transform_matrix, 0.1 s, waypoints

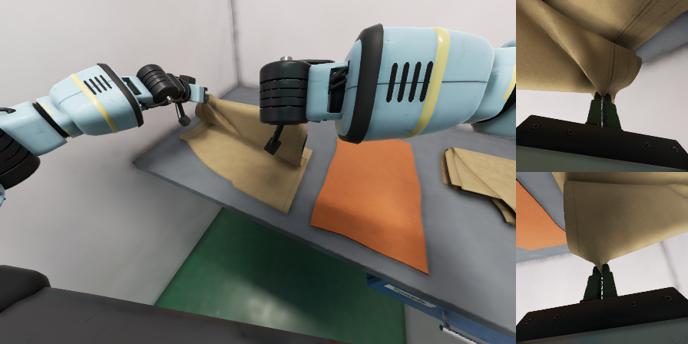R 624 -33 1020, 84 -19 -51, 22 98 -1, 4. L 797 288 953, 86 -13 -50, 16 99 0, 4. Base. Head 8 48. Camera 216 11 1231, 66 9 -74, 14 -99 0
right matrix: -0.498 0.222 0.838 0.624 0.107 0.975 -0.195 -0.033 -0.861 -0.007 -0.509 1.020; gripper: 0.004
left matrix: -0.492 0.156 0.856 0.797 0.080 0.988 -0.134 0.288 -0.867 0.003 -0.499 0.953; gripper: 0.004
base: 0.000 0.000 0.000
head: 0.141 0.838

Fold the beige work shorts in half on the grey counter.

right matrix: -0.525 0.186 0.830 0.606 0.083 0.982 -0.168 -0.027 -0.847 -0.019 -0.531 1.000; gripper: 0.000
left matrix: -0.503 0.123 0.856 0.788 0.064 0.992 -0.105 0.291 -0.862 0.002 -0.507 0.943; gripper: 0.000
head: 0.159 0.828
